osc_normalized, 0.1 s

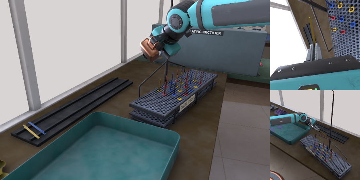R 731 -42 224, 65 -19 -74, -76 -11 -64, 5. Base. Camera 189 600 438, 65 -65 -39, -70 -72 2

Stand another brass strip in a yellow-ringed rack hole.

[-0.074, -0.146, 0.040, 0.231, -0.077, -0.166, 0.89, 0.000, 0.000, 0.000]
